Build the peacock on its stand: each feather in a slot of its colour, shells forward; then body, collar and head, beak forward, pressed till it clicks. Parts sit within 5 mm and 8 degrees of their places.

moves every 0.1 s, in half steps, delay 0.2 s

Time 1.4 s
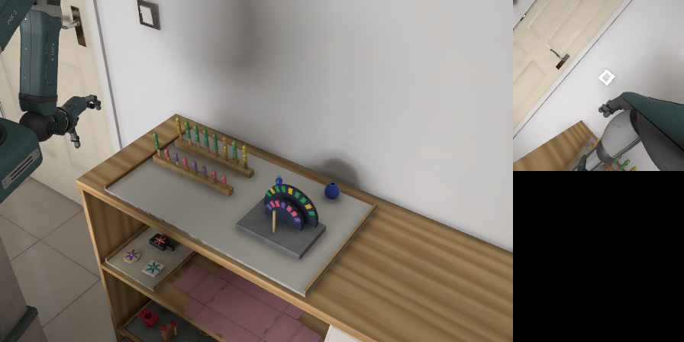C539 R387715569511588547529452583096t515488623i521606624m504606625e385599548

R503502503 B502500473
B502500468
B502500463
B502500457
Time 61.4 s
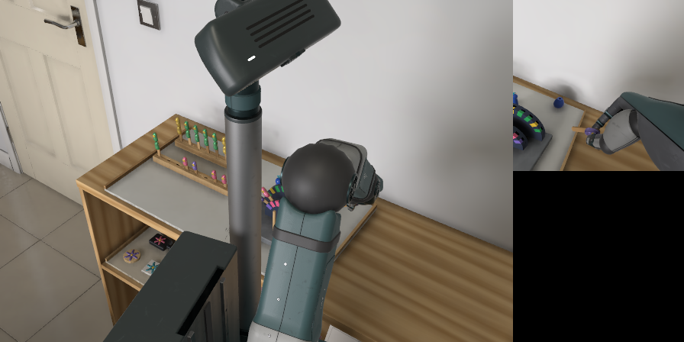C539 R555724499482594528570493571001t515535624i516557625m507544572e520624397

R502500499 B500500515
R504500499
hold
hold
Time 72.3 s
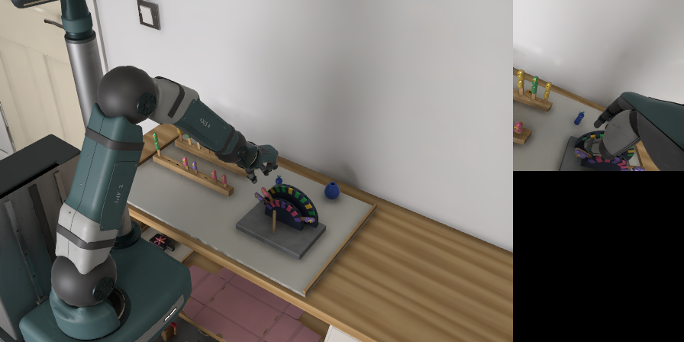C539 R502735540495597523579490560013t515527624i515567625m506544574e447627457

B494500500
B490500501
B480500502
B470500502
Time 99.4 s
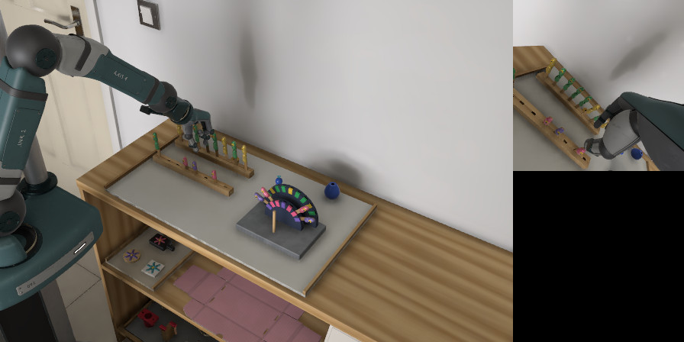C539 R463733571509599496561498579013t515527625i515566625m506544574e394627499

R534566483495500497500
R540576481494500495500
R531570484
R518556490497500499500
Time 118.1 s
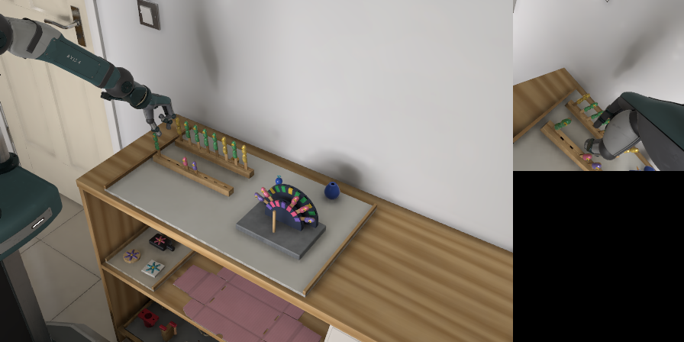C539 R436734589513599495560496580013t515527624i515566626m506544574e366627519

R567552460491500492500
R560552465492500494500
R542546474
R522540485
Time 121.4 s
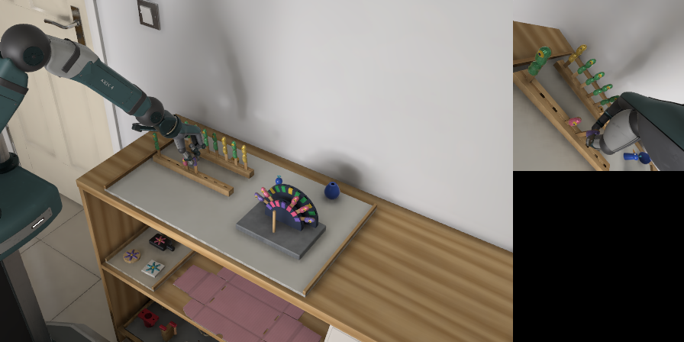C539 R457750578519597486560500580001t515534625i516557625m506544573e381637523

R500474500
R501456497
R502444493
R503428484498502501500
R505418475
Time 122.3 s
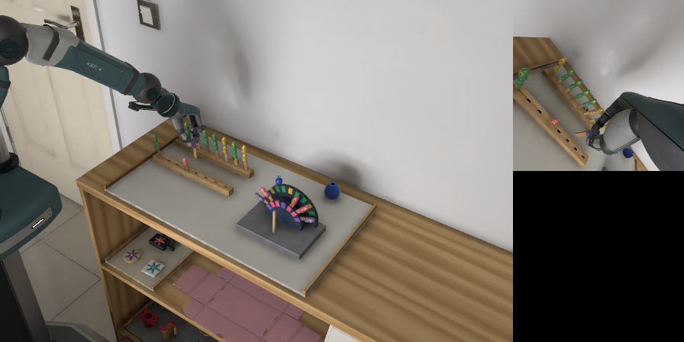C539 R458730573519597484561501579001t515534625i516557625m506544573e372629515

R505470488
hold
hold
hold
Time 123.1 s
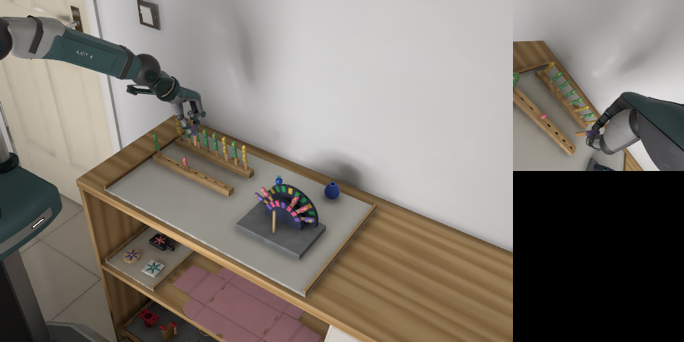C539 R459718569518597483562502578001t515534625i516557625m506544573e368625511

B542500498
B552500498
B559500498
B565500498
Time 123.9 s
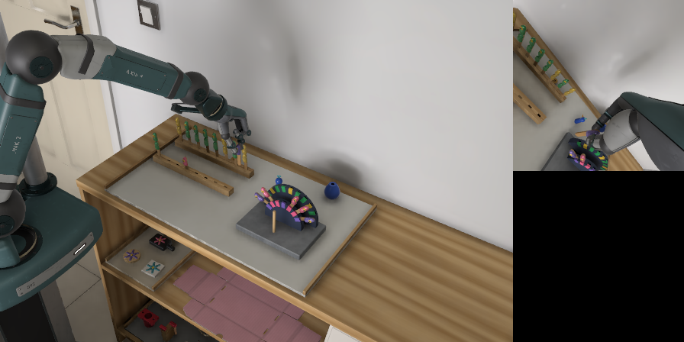C539 R492718545518597482563502578001t515534625i516557625m506544573e398625490

B553500498
B544500499
B533500499
B521500499
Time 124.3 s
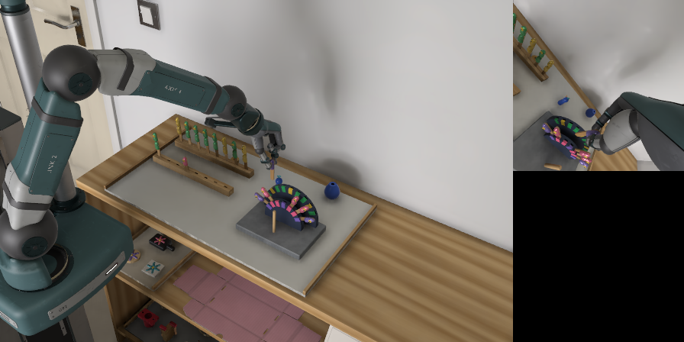C539 R512718530518597482563502577001t515534625i516557625m506544573e419625474

hold
hold
hold
hold
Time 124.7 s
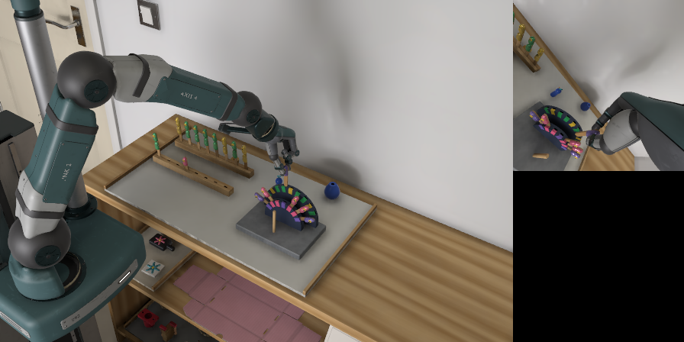C539 R518718525518597482564502577001t515534625i516557625m506544573e427625469

hold
hold
R498502501
R500522500
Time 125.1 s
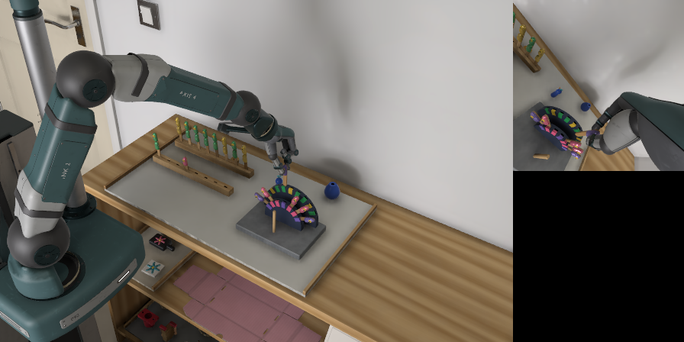C539 R518718525518597482563502577001t515534625i516557625m506544573e426625469

R501542502
R499556504
R499556504
R498542501498500501500
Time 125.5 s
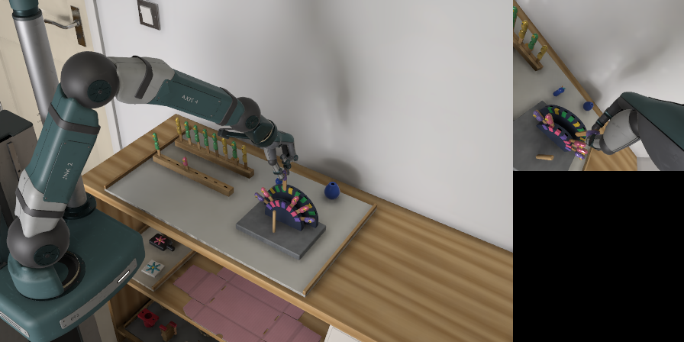C539 R518724526518597482563502577001t515534625i516557625m506544573e428626470

R500524500
R500510500500500500500
hold
hold
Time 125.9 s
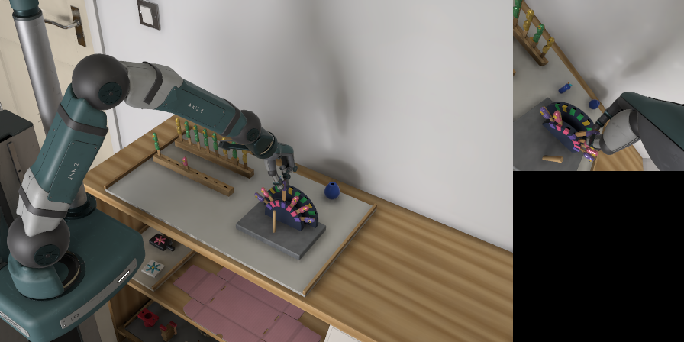C539 R518731526517597482563503578001t515534625i516557625m506544573e432629472

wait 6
R502502499
R502504499
R503506501
R503506501
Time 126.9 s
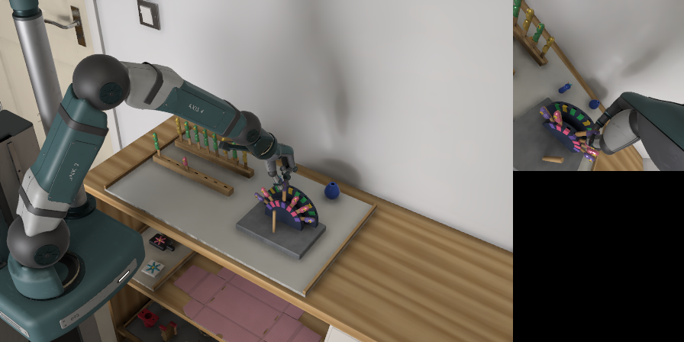C539 R518732526517597482563503577001t515534625i516557625m506544573e432629472

R503506501
R500506500
hold
hold
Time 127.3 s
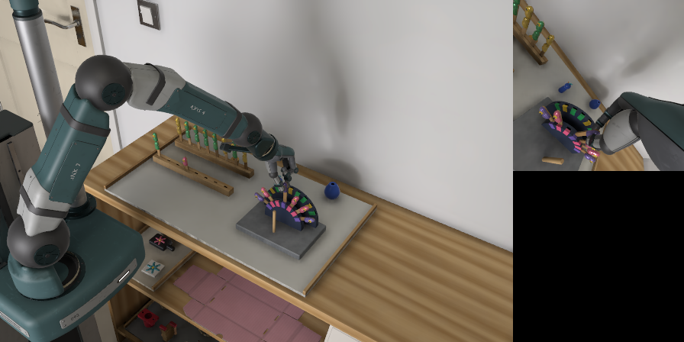C539 R519733527517597482563503577001t515534625i516557625m506544573e433630473

R500500500
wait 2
R500506500
R499512498
R497518499
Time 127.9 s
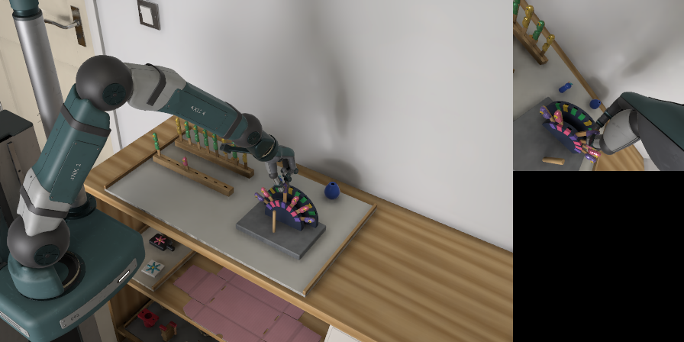C539 R519733527517597482563503577001t515534625i516557625m506544573e433630473

R497520499
R497516499
R499512498i500499500
Rt500501500
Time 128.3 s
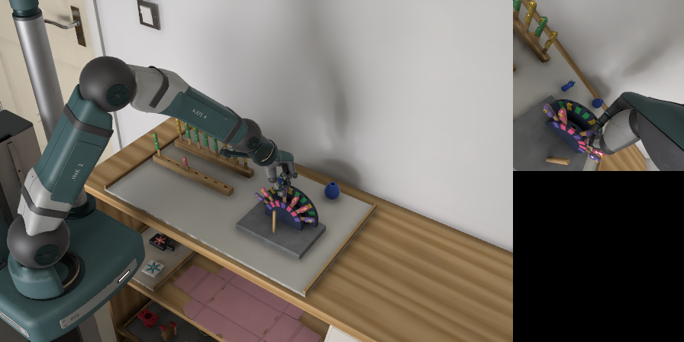C539 R518737526517597482563503577001t515534625i516557625m506544573e434631474

Rt500499500i500501500
Rt500496500i500503500
Rt500494500i499506500
Rt500494500i499508500m500500501
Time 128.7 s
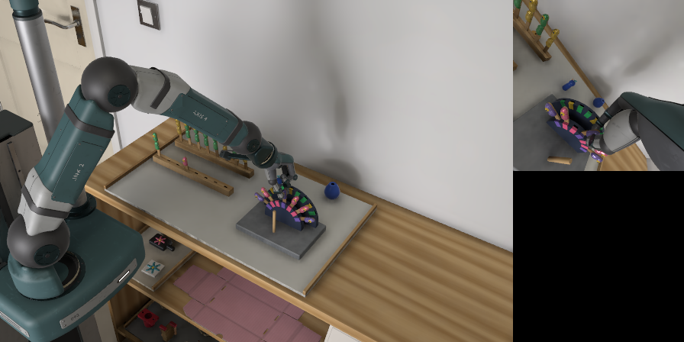C539 R518738526517597482563503577002t515533625i516557626m506544572e435631474

Rt500497500
hold
Rm500500501
hold
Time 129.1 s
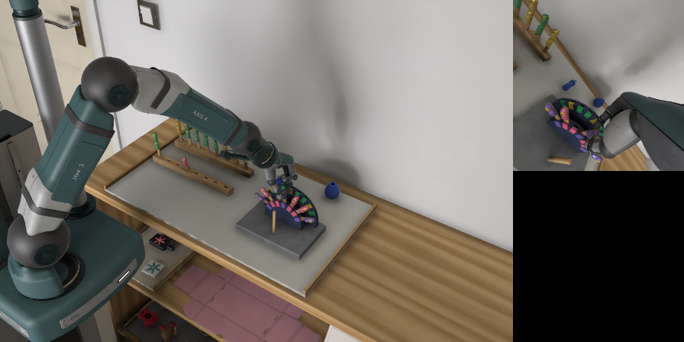C539 R518738526517597482563503577011t514528625i515564625m506544573e435631474

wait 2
R498486501
R495472504
R478466517503500501500
R460472531505500503500
R438490549510500505500
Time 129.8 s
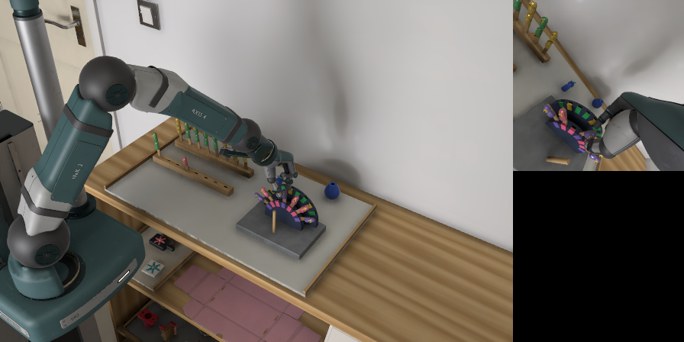C539 R518736527517597482563503577012t515528625i515565626m506544574e433630473

R423508562513500507500
R416520568515500508500
R415522569513500508500i500501500
R415522569513498508500
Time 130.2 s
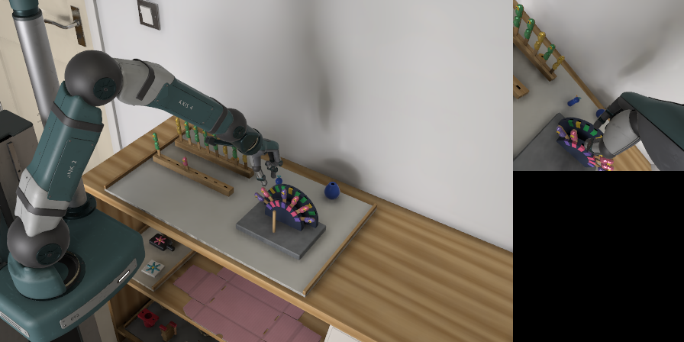C539 R507733536514598488563500578012t515528625i515565626m506544574e428628474

R413522569513498508500
R413522569514498510500
R413522569514498510500
R413522569514498510500
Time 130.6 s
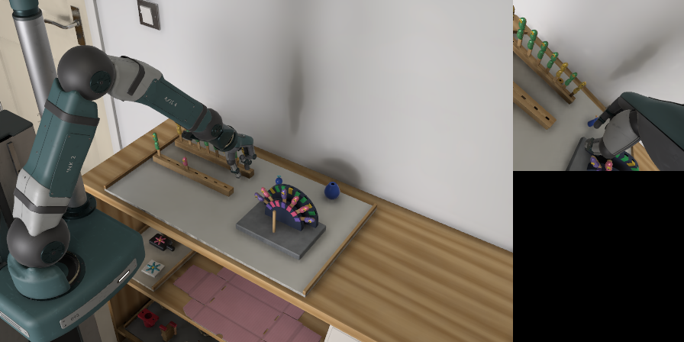C539 R490738550509600498562496578012t515528625i515566626m506544574e424628479

R413522569512498513500
R413522569512498513500
R413522571512498513500t501499500i500501500
R413522569512498513500
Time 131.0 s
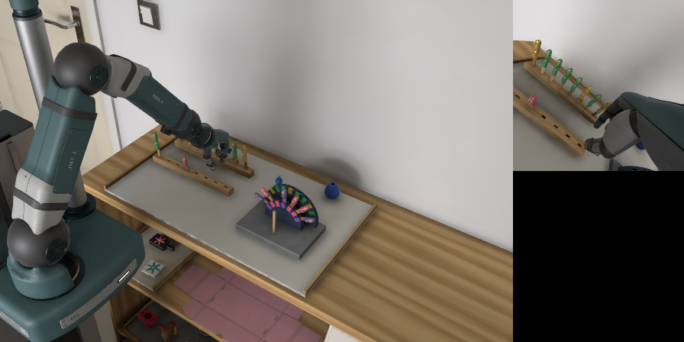C539 R472742564501600507562494578012t515528625i515566626m506544574e420629485

R416522566510498513500
R436532549507500510500
R461538531506500506500
R481536514
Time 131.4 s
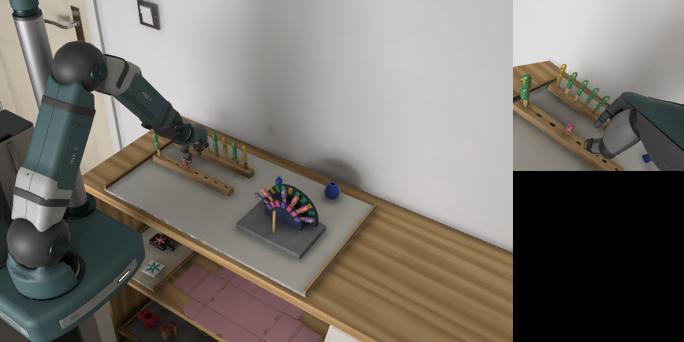C539 R455747578492599515561493579013t515527625i515567626m506544574e417632493

R491526505
R496514501
hold
hold
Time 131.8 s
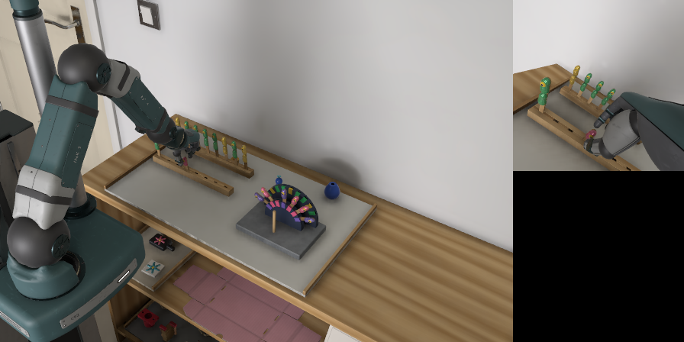C539 R450754582489598517562493578013t515527625i515567626m506544574e417636498

hold
hold
R500500500
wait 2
Rt500506500i500495500
hold
Rt500506500i500494500
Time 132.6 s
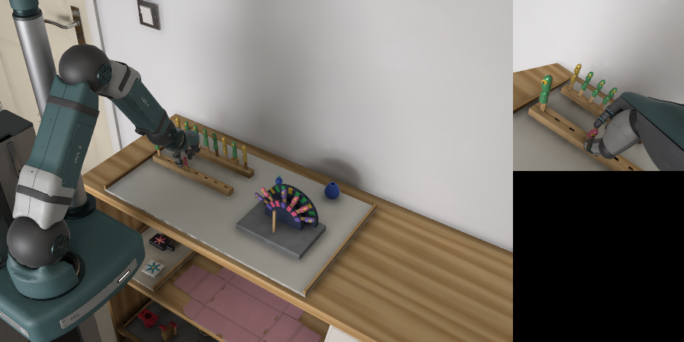C539 R450755582489598517562493578013t515527625i515567626m506544574e417637499

Rt500506500i501494500
Rt500505500i501494500
Rt500506500i501494500
Rt500502500i500497500
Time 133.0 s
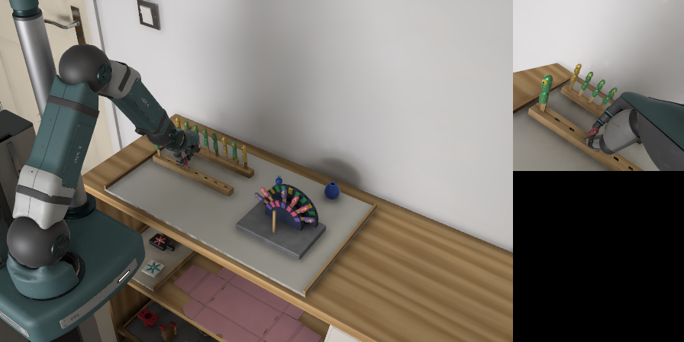C539 R450755582489598517562493578002t516534625i516560626m506544574e417637499

Rt500502499i500498499m500500499
R500496500
R500488500
R500482500m500500499
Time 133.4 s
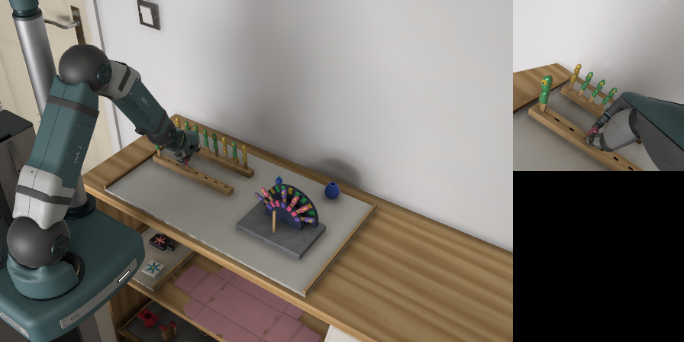C539 R450755582489598517562493578001t515535625i516558626m506544574e417637499

R500480500
R500486500
R500492500
hold
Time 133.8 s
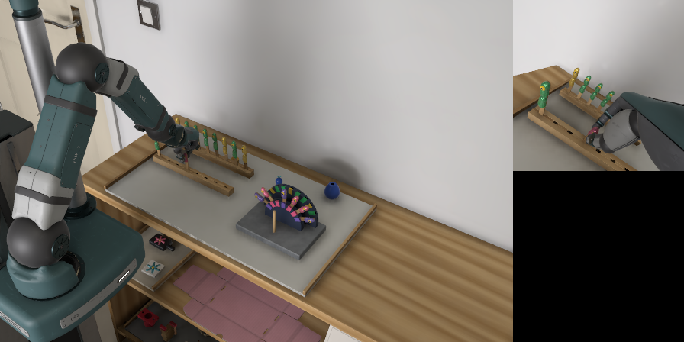C539 R450751582489598517562493578001t515535625i516558626m506544573e417635497

hold
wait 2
R500486500
R501472497
R511456488499500498500
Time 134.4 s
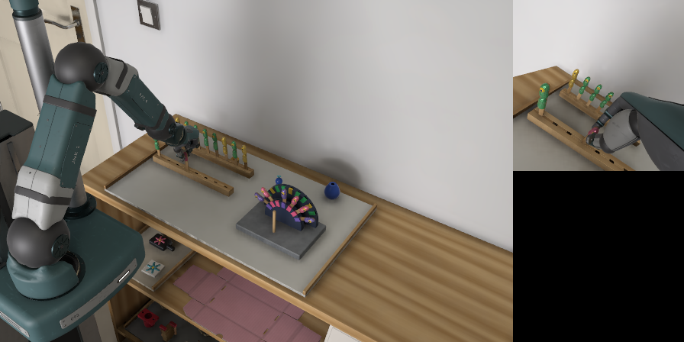C539 R450751582489598517562493578001t515535625i516558626m506544573e416635497

R526450475496500495500
R548452458495502491500
R566458444495502489500
R575464437494502487500
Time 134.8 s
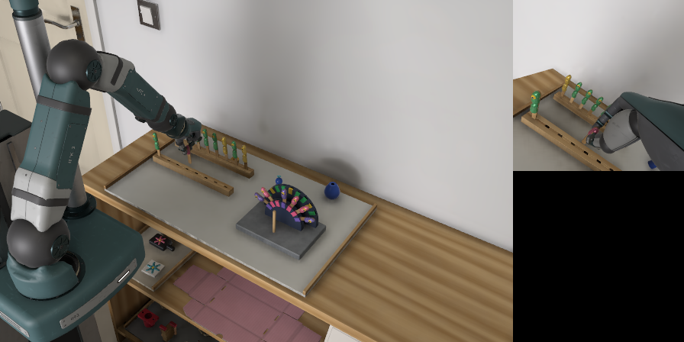C539 R453742579492598516561492579001t515535625i516558626m506544573e415631491

R576464434493502485500
R578464434493504485500
R578464434492504488500
R578466434490504488500
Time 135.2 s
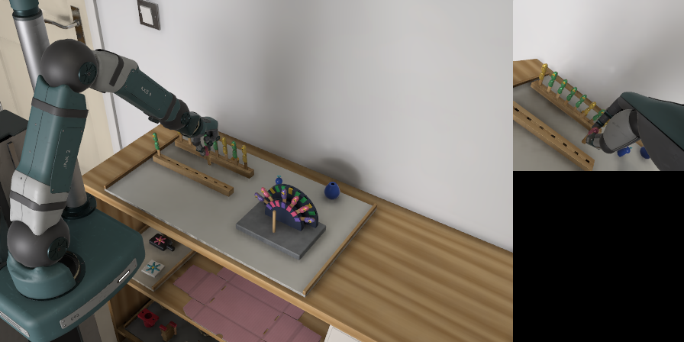C539 R468734566501599512562490578001t515535625i516558626m506544573e416626482

R578464436490504488500
R578464434490504487500
R578464434490504487500
R578466434490504487500
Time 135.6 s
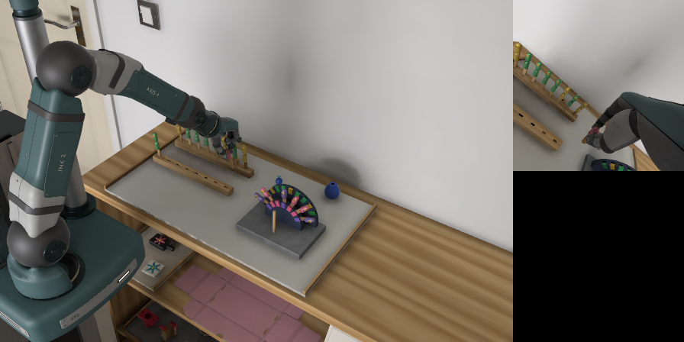C539 R484727553510599506563489577001t515535625i516558626m506544573e417624475

R578472434490504487500
R571504438488500487500
R563540447488498487500
R547562462489496491500
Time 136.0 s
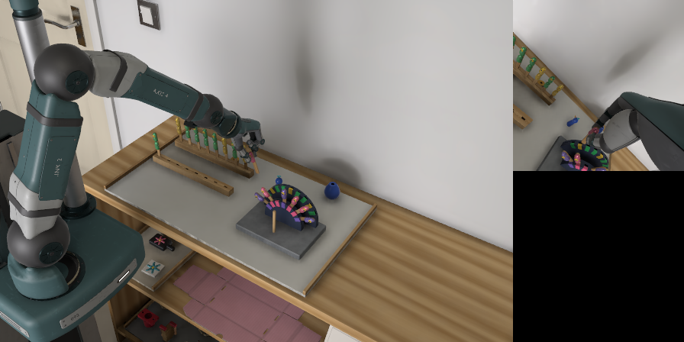C539 R499721540519598499564489576001t515535625i516558626m506544573e418622469

R532562473492496494500
R516544485496498495500
R508526491
R503510497
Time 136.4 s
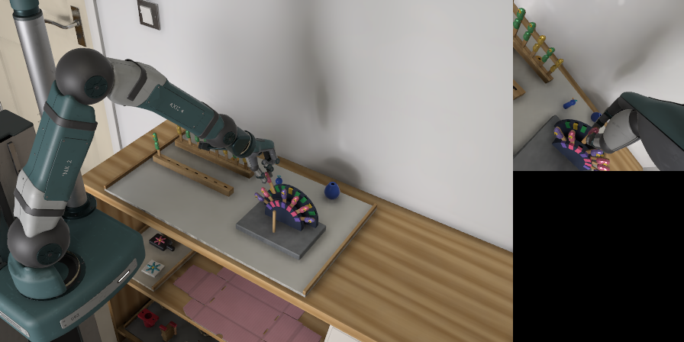C539 R508732533524597492561491578001t515535625i516558626m506544573e425626472

hold
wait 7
R501500497
hold
R501502497
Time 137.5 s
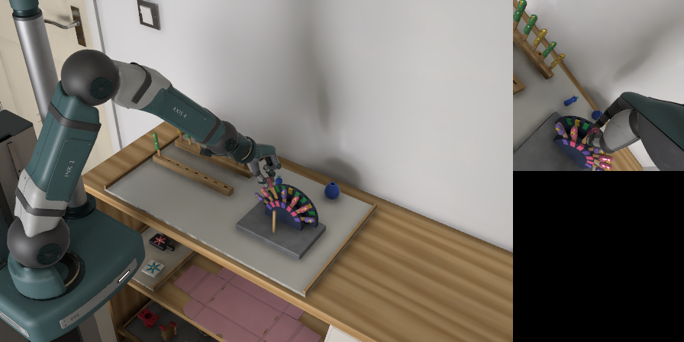C539 R509734532525597492561490578001t515535625i516558626m506544573e427627473

R502502499
R504504501
R504506501500500500500
hold
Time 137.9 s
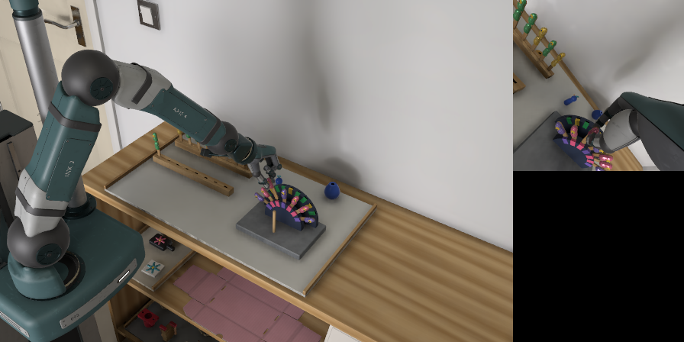C539 R509735532525596492562490578001t515535625i516558626m506544573e427627473

R502504499
hold
hold
hold
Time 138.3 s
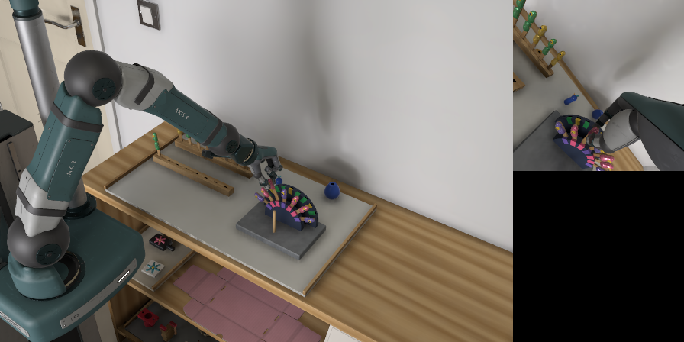C539 R510736532525596492562490578001t515535625i516558626m506544573e428628473

hold
hold
R503506497500502500500
R507512496
R509516495500502500500
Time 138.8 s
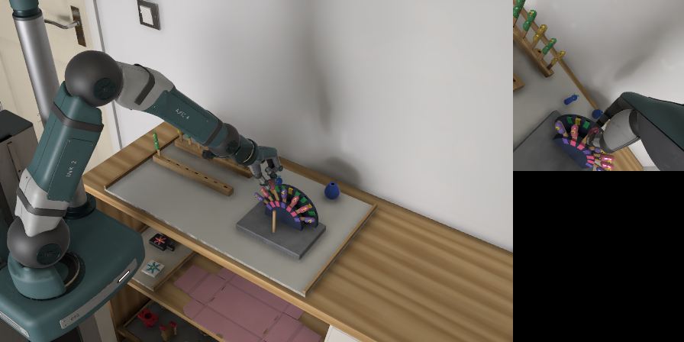C539 R510736532525596492562490578001t515535625i516558626m506544573e429628473

R508516493500502500500
R506514494
R505510496t500501500i500499500
hold
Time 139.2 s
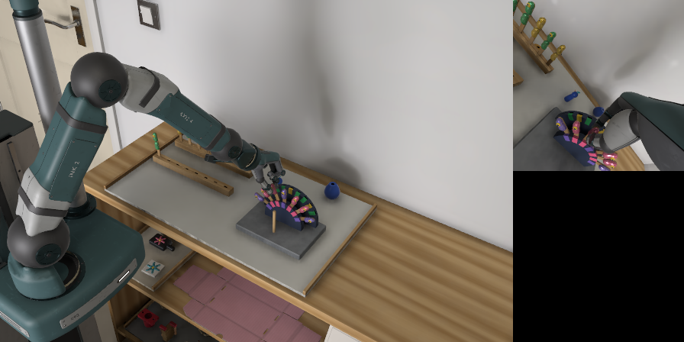C539 R511739531525597492563490577001t515535625i516558626m506544573e431629474

Rt500499500i500501500
R499500498t500497500i500503500
Rt500494500i499505500
Rt500493500i499507500m500500501
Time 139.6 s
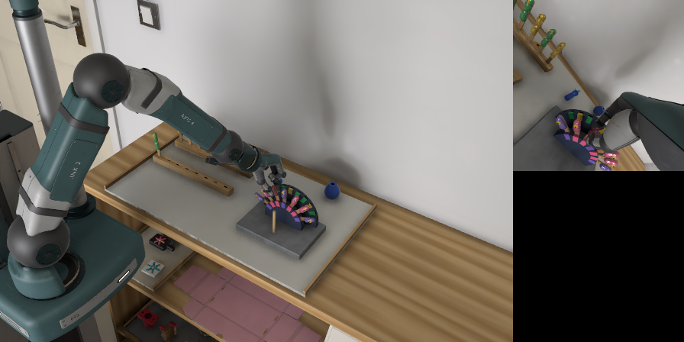C539 R512740531525596492563490577002t515534625i516558626m506544573e432630475

Rt500495500
hold
hold
hold
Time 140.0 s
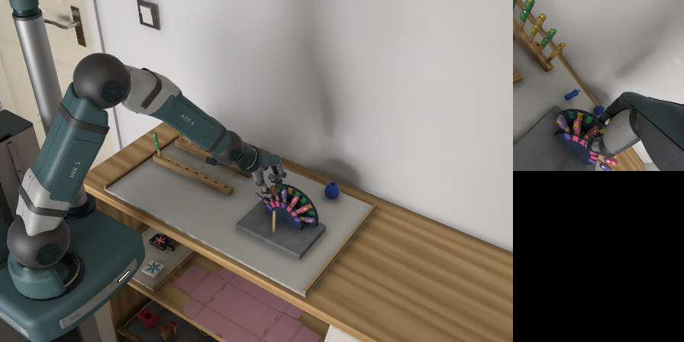C539 R512740531525596492563490577011t515528625i515565626m506544574e432630475

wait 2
R496488501
R492474507
R482464522501498504500
R473464542502496506500
R468478566505496509500m500500501
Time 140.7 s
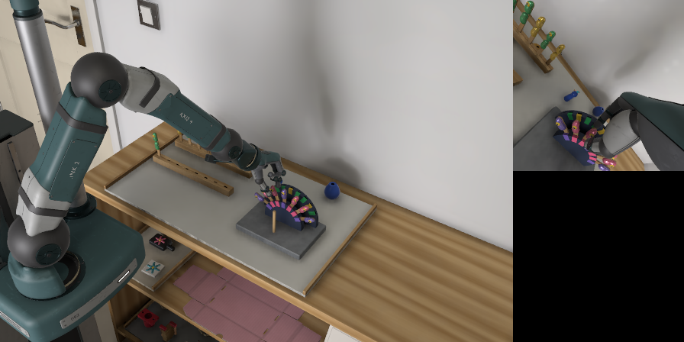C539 R511738531525597492563490577012t515528625i515565626m506544574e430629474

R464494585505496511500t500499500i500501500
R460506594506496513500
R457508597507496515500t500498500i500502500
R457506597507498515500
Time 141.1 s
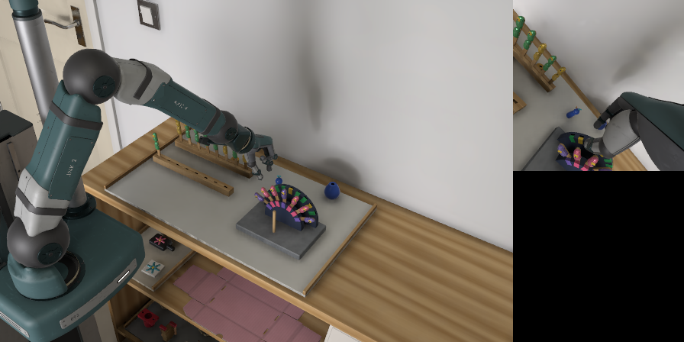C539 R505733543519598495561492579012t515528625i515566626m506544574e427628477

R457506597505498515500
R457508597504498513500
R457506597504500513500t500499500i500502500
R457506597504500513500
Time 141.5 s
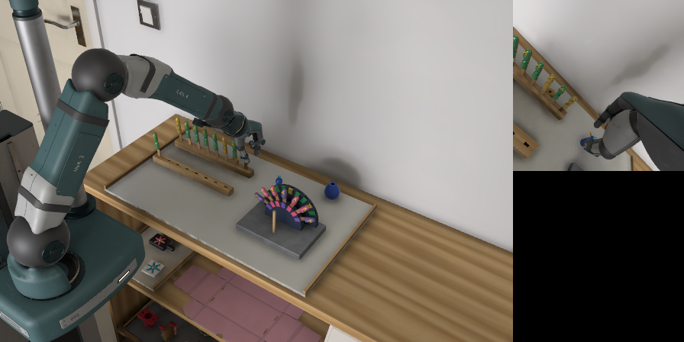C539 R497735563509600499561495579015t515526625i515567626m506544575e428633485

R460508592504502513500
R470522566503502510500
R482532537
R492532515
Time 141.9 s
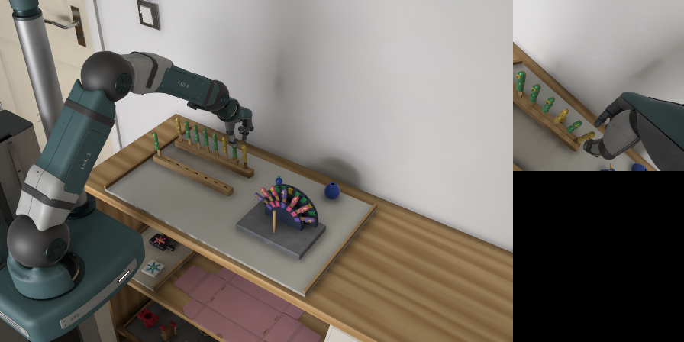C539 R488736582499600501561499579016t515525625i515569626m506544575e429639495

R495524506500500500500
R498512501500500500500
hold
R499500498
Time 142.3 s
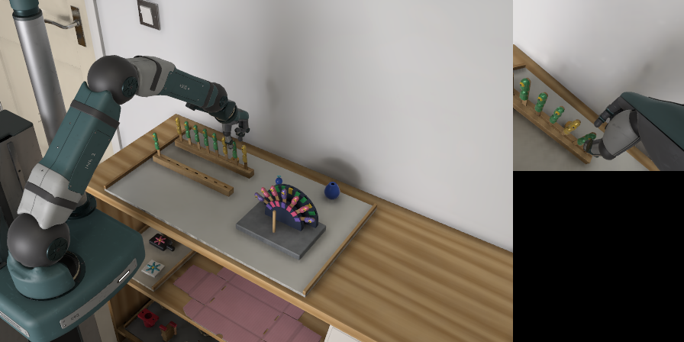C539 R486742587497600502561500579016t515525625i515569626m506544575e430643500

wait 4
R502500499
Rt500507500i500493500
hold
Ri500493500
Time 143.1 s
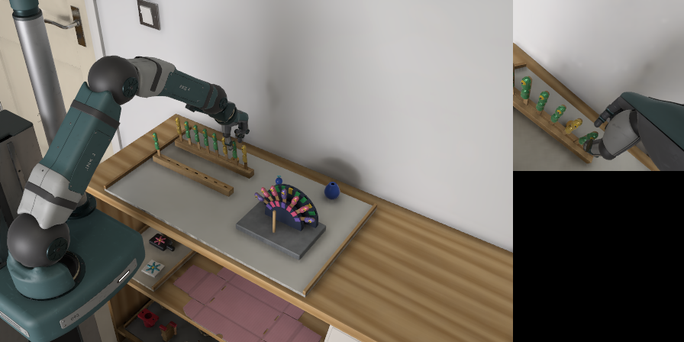C539 R486743587497600502561500579016t515525625i515569626m506544575e430644500

Rt500506499i501493499
Rt500506500i501493500
Ri501494500
Rt500504500i500495500
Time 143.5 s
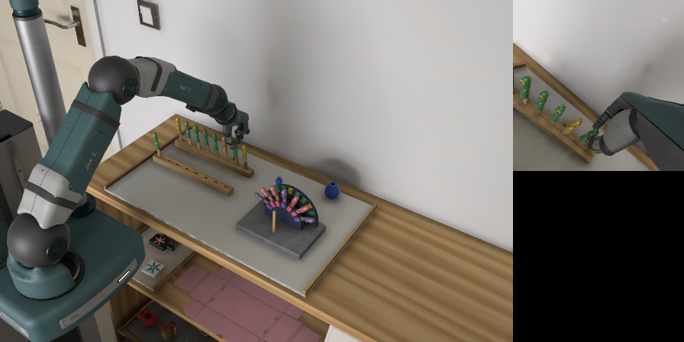C539 R486743587497600502561500579005t515532625i515561626m506544575e430644500

Rt500500499i500498499m500500499
R499500498i500499499
R499492498m500500498
R500484500
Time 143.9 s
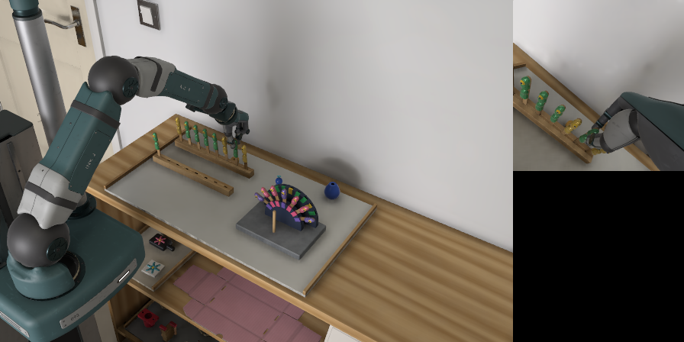C539 R486743587497600502561500579001t515535625i516557626m506544575e430644500

R500480500t500502500
R500482500
R500488500
hold
